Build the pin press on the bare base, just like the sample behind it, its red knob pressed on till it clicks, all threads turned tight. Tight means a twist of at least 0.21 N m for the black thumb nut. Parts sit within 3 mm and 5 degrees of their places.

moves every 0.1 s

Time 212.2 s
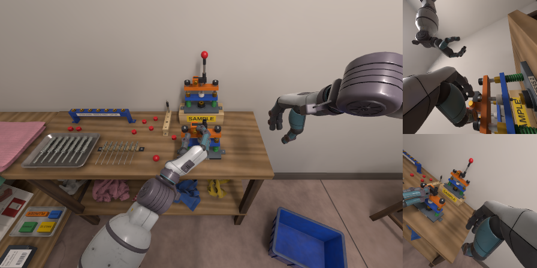C546 R561595343499600500482500598037t521530653i533587654m509587655e665531256 L494616359500500600413549500034t521471653i534417654m509418654e406652215 E500546

L508494488t500494500
L512492493
L512492496t500498500
L508494500
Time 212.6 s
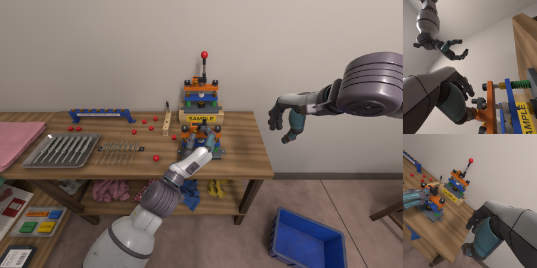C546 R561595343499600500482500598037t521530653i533587654m509587655e665531256 L498613357500500600413549500029t521467653i534418654m509418654e408653215 E500546

L503498505
L501500507
L500500508
hold
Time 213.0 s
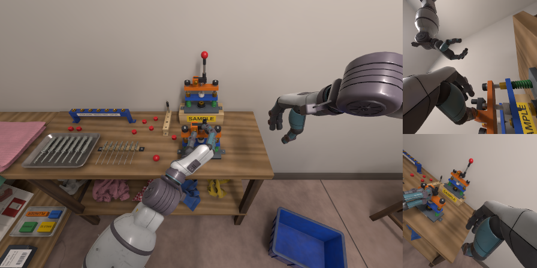C546 R561595343499600500482499598037t521530653i533587654m509587655e665531257 L499613359500500600413549499029t522467653i534418654m509418654e408653217 E500546

hold
hold
L499501498500500500500t500502500i500498500m500497500
L496501491498501500500t500506500i500494500m500494500
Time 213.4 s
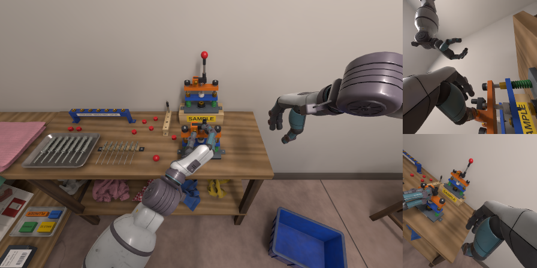C546 R561595343499600500482500598037t521530653i533587654m509587655e665531256 L498613358499501600413549499031t521468653i534416654m509416654e408653217 E500546

L486504488493501500500t500510500i500491500m500491500
L475506489487500501500t500511500i500490500m500490500
L466508492481500501500t500507500
L463508494477500500500
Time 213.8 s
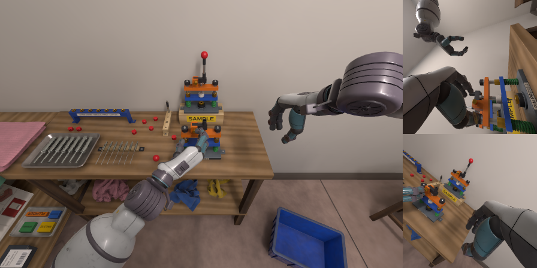C546 R561595343499600500482499598037t521530653i533587654m509587655e665531257 L488616354499521598413547489053t521479653i534406655m509405654e390645219 E500546

L463508496474499500500
L466507497473499501500
L469507497473500501500
L469507498473500501500
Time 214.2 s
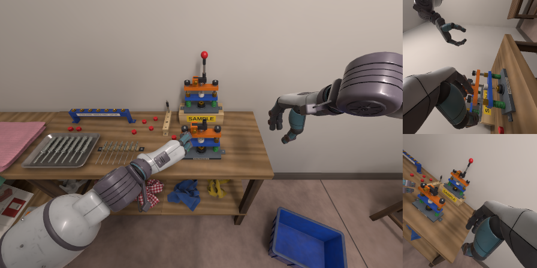C546 R561595343499600500482500598037t521530653i533587654m509587655e665531256 L474621352498554584413540472054t521479653i534405655m509405654e363623232 E500546

L469507499472499500500
L469507501472499500500
L471510505472499500500
L472513511473500501500
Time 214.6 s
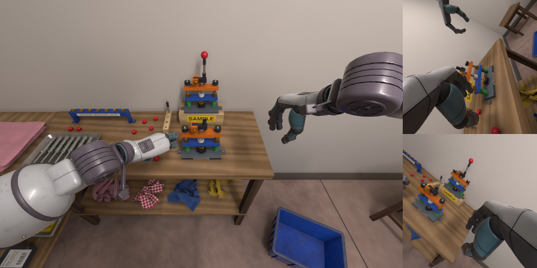C546 R561595343499600500482500598037t521530653i533587654m509587655e665531257 L461626352496581558413526458054t521479653i534405655m509405654e349602243 E500546

L474517517473500500500
L474520522473499500500
L475522523474499500500
L477524522477499500500
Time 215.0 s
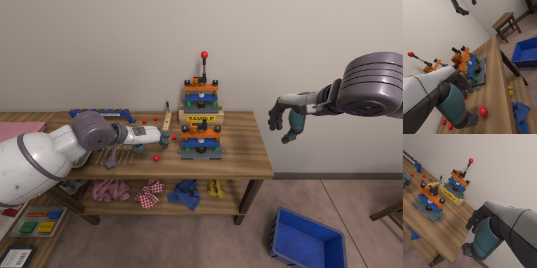C546 R561595343499600500482500598037t521530653i533587654m509587655e665531256 L450635358495597526414509450054t521479653i534405655m509405654e347592254 E500546

L484523515485500500500
L492520508492500500500
L498511502497500500500
hold
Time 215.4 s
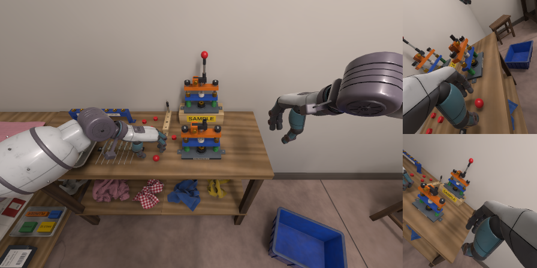C546 R561595343499600500482500598037t521530653i533587654m509587655e665531256 L447642361496599514414504450054t521479653i534405655m509405654e350593259 E500546

L500500500
hold
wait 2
L504507498t500497500i500502500m500501500
L507515496t500494500i500505500m500504500
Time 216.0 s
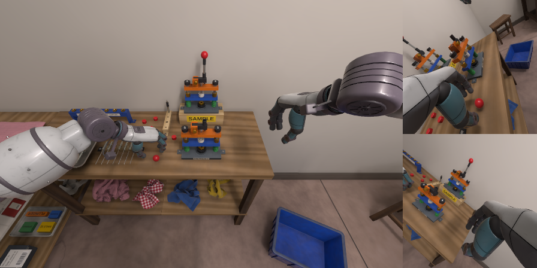C546 R561595343499600500482500598037t521530653i533587654m509587655e665531256 L448642361496599515414504449053t521479653i534406655m509405654e350594259 E500546

L507518496t500494500
L503516498t500495500i500505500m500504500
L501514500t500496500i500505500m500504500
L500512500t500496500i500505500m500504500
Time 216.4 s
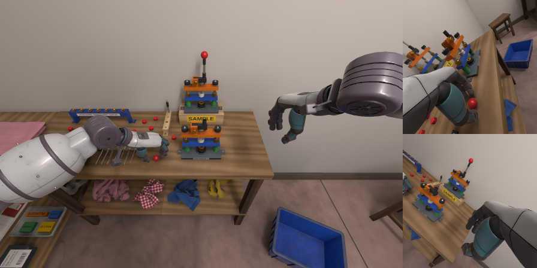C546 R561595343499600500482500598037t521530653i533587654m509587655e665531256 L449649360496599515414504450040t522472653i534412655m509410654e351597258 E500546

L500507500t500496500i500505500m500504500
Lt500496500i500505500m500504500
Lt500496500i500505500m500504500
Lt500496500i500505500m500504500
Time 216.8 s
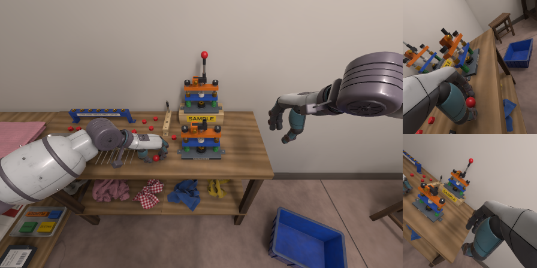C546 R561595343499600500482500598037t521530653i533587654m509587655e665531256 L449651360496599515414504450030t522467653i534419655m509416654e352597257 E500546

Lt500496500i500505500m500504500
Lt499496500i500505500m500504501
Lt499500500i499500500m500504501
Li500499500m500505500
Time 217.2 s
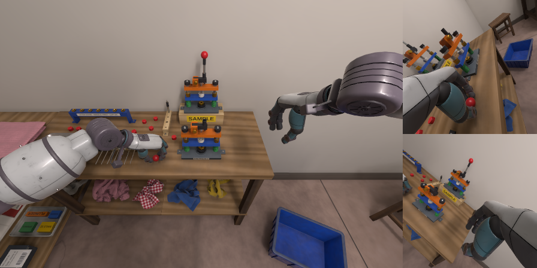C546 R561595343499600500482500598037t521530653i533587654m509587655e665531256 L449651360496599515414504450024t521465654i534422655m509421655e352597257 E500546

Lm500506500
Lt501495499i500503499m500502499
Lt502487497i499506498m500503498
Lt502480495i499509498m500506497
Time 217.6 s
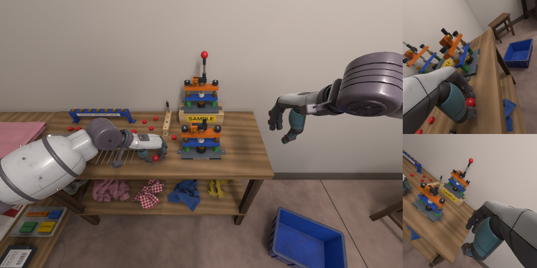C546 R561595343499600500482500598037t521530653i533587654m509587655e665531256 L449651360496599515414504450022t521465654i534422654m509423655e352597257 E500546

Lt501482495i499508498m500507497
L500496500t501487496i499507498m500506497
L500489501
L502481508501501500500t501487497e500493509
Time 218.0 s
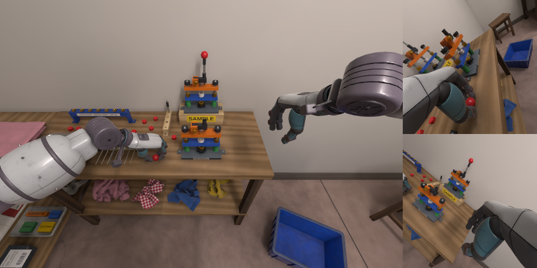C546 R561595343499600500482500598037t521530653i533587654m509587655e665531256 L449649360496599515414504450020t521463653i534423654m509423654e351597258 E500546

L504479521500502499500e506494519
L505478538500504499500
L504477554500506500500
L504476563500508500500t501484496m499506498
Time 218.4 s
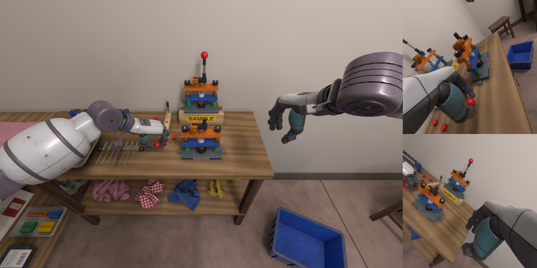C546 R561595343499600500482499598037t521530653i533587654m509587655e665531257 L451642371497599515412505453020t521464653i534423654m509423654e357596269 E500546

L504475566500510500500t502482495i498508498m499507498
L504476566500510500500t502481494i498509497m500508497
L503476567501510500500
L503477567501510501500
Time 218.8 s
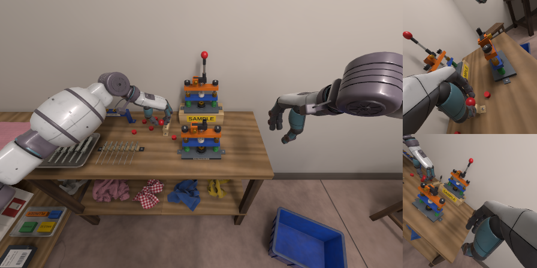C546 R561595343499600500482500598037t521530653i533587654m509587655e665531257 L452631400500599515406505467020t521463653i534423654m509423654e372593290 E500546

L503478567501510501500
L503480565501508501500e550471552
L502482562501506501500
L501488550501505501500
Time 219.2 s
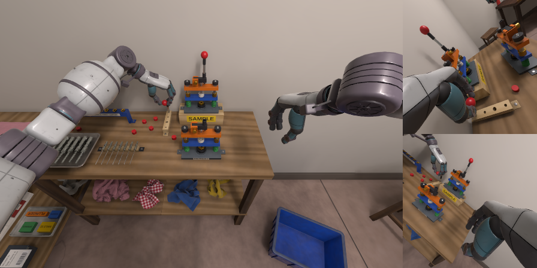C546 R561595343499600500482500598037t521530653i533587654m509587655e665531256 L453623426501599514402504479020t521463653i534423654m509423654e393583311 E500546

L501497532
L499503516
L498503506
Lt501488497i499506498m499506498
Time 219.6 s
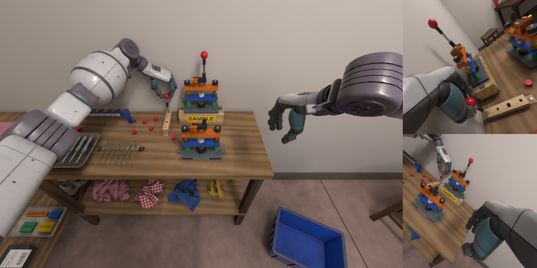C546 R561595343499600500482500598037t521530653i533587654m509587655e665531256 L453622435501599515402504482020t521463653i534423654m509423654e403577319 E500546

hold
hold
hold
hold
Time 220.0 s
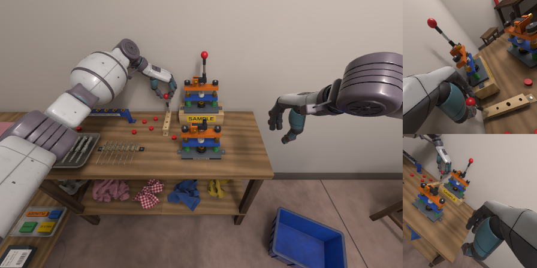C546 R561595343499600500482500598037t521530653i533587654m509587655e665531256 L453622435501599515402504482020t521463653i534423654m508423655e403578318 E500546

L500503500
L500506500
L500508500
L499507500
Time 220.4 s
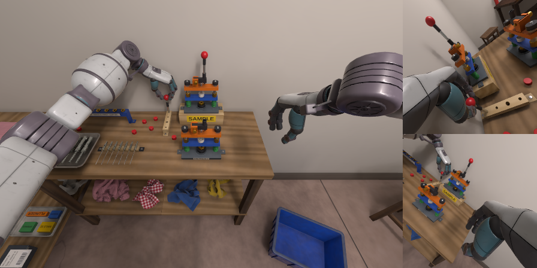C546 R561595343499600500482500598037t521530653i533587654m509587655e665531256 L453624435501599515402504482020t521463653i534423654m508423655e403578318 E500546

L500506500
L500505500
L500503500
hold
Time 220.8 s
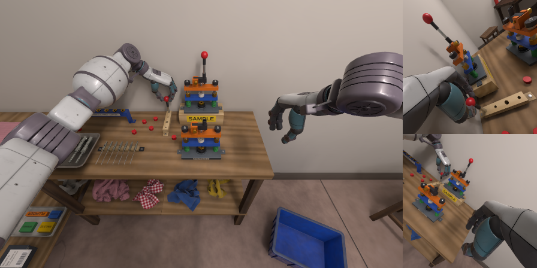C546 R561595343499600500482500598037t521530653i533587654m509587655e665531256 L453626435501599515402504482020t521463653i534423654m508423655e403579318 E500546

hold
L500504500t501484496i499508498m500507497
L500509500t502477493i498511497m500511496
L500511500t502476492i498512496m500511495
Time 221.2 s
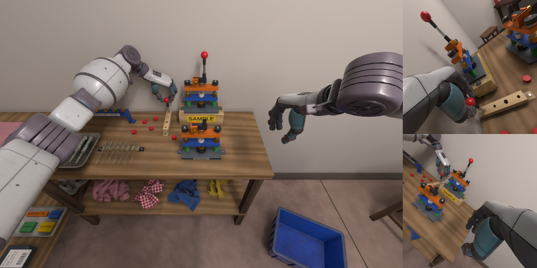C546 R561595343499600500482500598037t521530653i533587654m509587655e665531256 L453628435501599515402504481019t521463653i534423655m509423654e403580318 E500546

L500511500t502475492i498513496m499512495
L500514500t503472490i498514495m499514494
L500517500t503469489i498516495m499515494
Lt504466487i497517494m499517493
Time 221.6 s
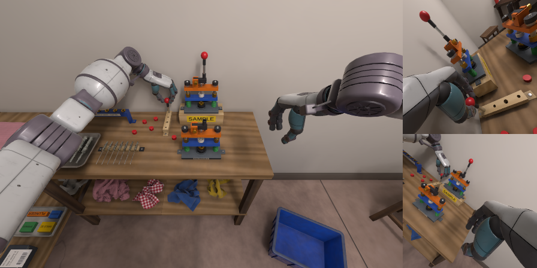C546 R561595343499600501482499598037t521530653i533587654m509587655e665532257 L453629436501599516402504481019t520462653i534424654m508423654e404581319 E500546

Lt505465487
hold
hold
L500509500
L500503500
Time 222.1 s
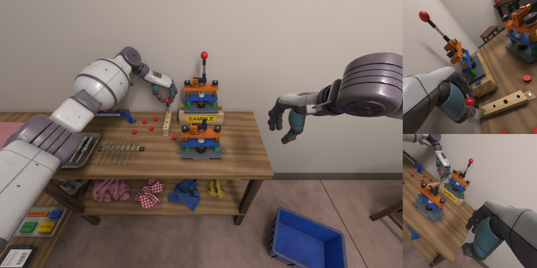C546 R561595343499600500482499598037t521530653i533587654m509587655e665531257 L453629436501599516402504481018t519462653i533424654m508423654e404581318 E500546

L500497501
L500493501
L500492500
Lt504472490i498514495m500514494
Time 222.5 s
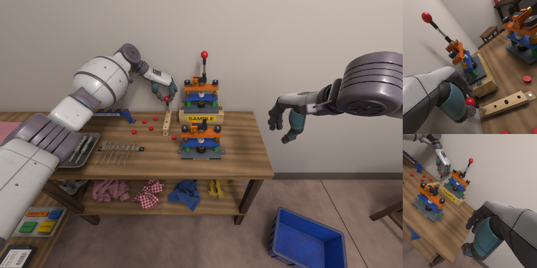C546 R561595343499600500482500598037t521530653i533587654m509587655e665531256 L453627435500599515402503481018t520462653i534424654m508423655e403580318 E500546

Lt504476492i498512496m501512495
hold
hold
hold
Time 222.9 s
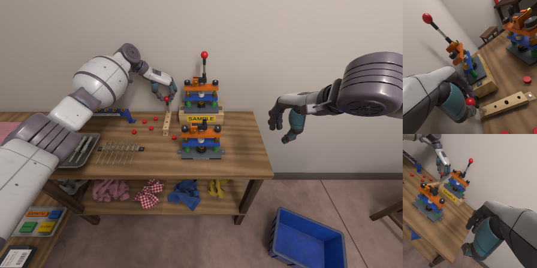C546 R561595343499600500482500598037t521530653i533587654m509587655e665531256 L453626435501599515402503481019t521462653i534424654m509423655e403580318 E500546

hold
L500493500
L501486500e496492502
L501480498t503474491i498513496m499513494
L503479494t502475492i498512496
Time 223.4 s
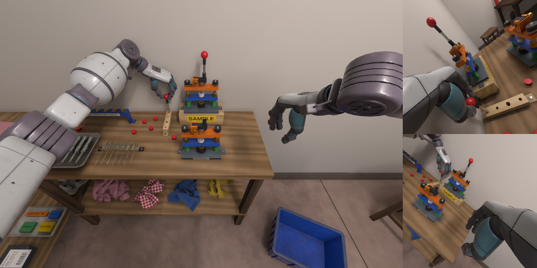C546 R561595343499600500482500598037t521530653i533587654m509587655e665531256 L453622435501599515402503481019t521462653i534424655m509423655e402577318 E500546

L510475485t503472490i498514495m499514493
L517470475t503469489i497516495m499515493
L524465464t504466486i497517494m499517492
L528461457
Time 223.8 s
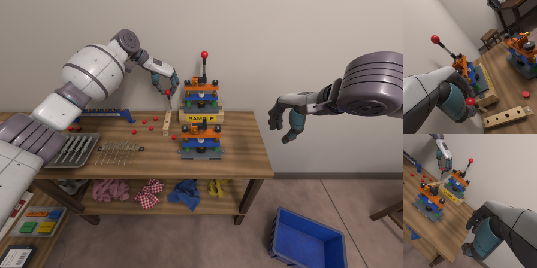C546 R561595343499600500482500598037t521530653i533587654m509587655e665531256 L459610426500599516402503481018t521462653i534424655m509423654e395578314 E500546

L531460454e478498488
L532461453t504466487e482495491
L533463453499501499500e486495494
L534465453
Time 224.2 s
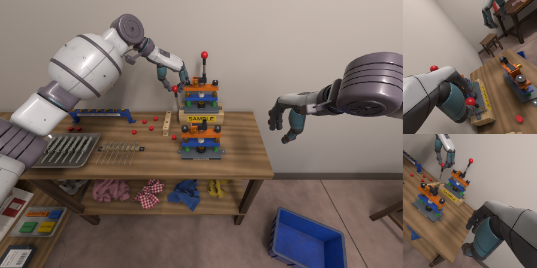C546 R561595343499600500482500598037t521530653i533587654m509587655e665531256 L472594408501599516402504481018t521462653i535424655m509423654e387577310 E500546

L535467453
L537468452
L539472451
L540476451
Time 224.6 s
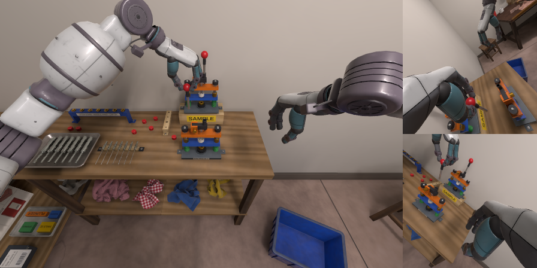C546 R561595343499600500482500598037t521530653i533587654m509587655e665531256 L487581389501599516402504481018t521462653i535424655m509423654e385575310 E500546

L538481453
L533486458e505496504
L523495471
L513502484
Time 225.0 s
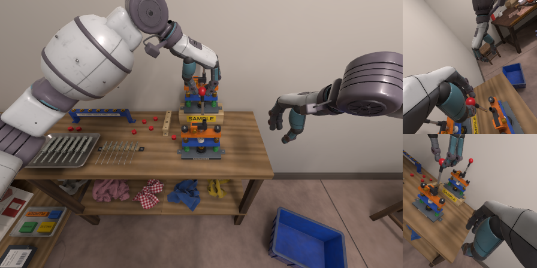C546 R561595343499600500482499598037t521530653i533587654m509587655e665531256 L500575373501599516402504482018t521462653i535424655m509423654e387574312 E500546

L506506494
hold
hold
hold
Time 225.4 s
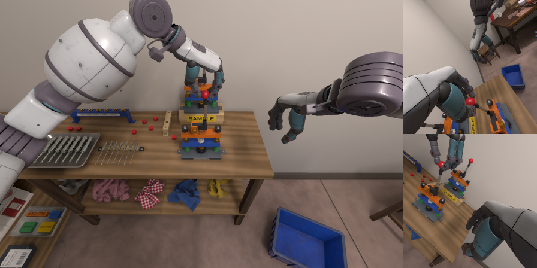C546 R561595343499600500482500598037t521530653i533587654m509587655e665531256 L502577371502599516402505482018t521462653i535424655m509423654e388575312 E500546

hold
L500503501499500502500
L500507502498500503500
L500509502
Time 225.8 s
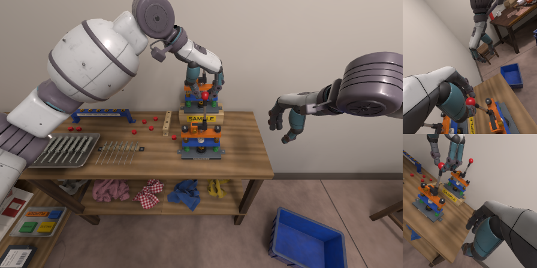C546 R561595343499600500482500598037t521530653i533587654m509587655e665531256 L502579371500599514402502482018t521462653i535424655m509423654e389575312 E500546

L500510501
L499511500
L498512500
L499512500
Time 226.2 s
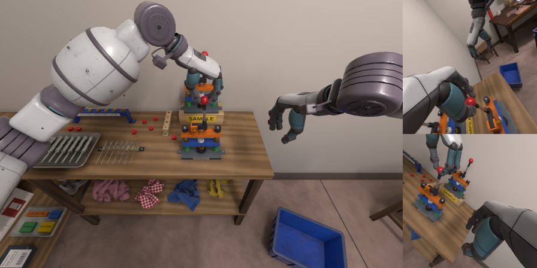C546 R561595343499600500482500598037t521530653i533587654m509587655e665531256 L502583372499599514402502482018t521462653i535424655m509423654e388577311 E500546

L500512500
L500508499
hold
hold
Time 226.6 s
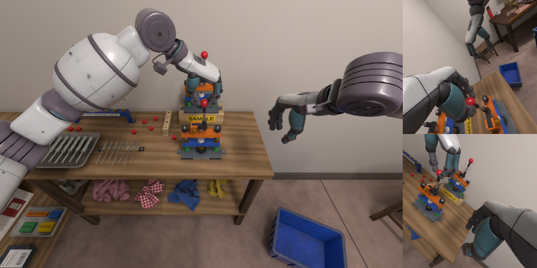C546 R561595343499600500482500598037t521530653i533587654m509587655e665531256 L502586371499599514402502482018t521462653i535424655m509423654e388579310 E500546

hold
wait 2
L500501501t502482495i498509497m499509497
Lt500499500i500501500m500501500
L500502500t500501500i500499500m500499500
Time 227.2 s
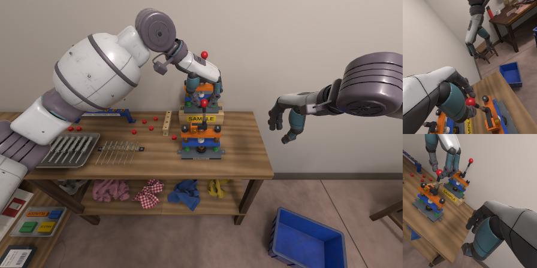C546 R561595343499600500482500598037t521530653i533587654m509587655e665531256 L502586372499599514402502482021t521464654i535424655m509423655e388579310 E500546

hold
L500501500i500499500m500499500
Lt500500499i500499500m500499500
Lt500504500i500495500m500495500
L500499500t501508500i499490500m500491500
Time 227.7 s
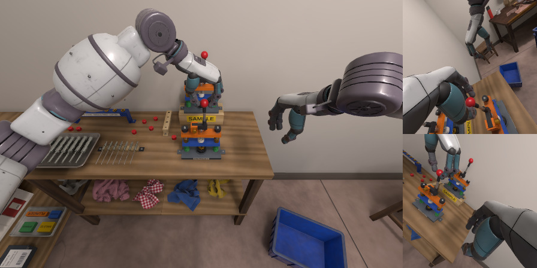C546 R561595343499600500482500598037t521530653i533587654m509587655e665531256 L502586371499599514402502482028t521467653i535419655m509418655e388579310 E500546

L500490500t501510500i499488500m500488500
L499479499t501509500i499490500m500489500
L494477494t500509500i499491500m500491500
L487481486t500507500i500493500m500494500
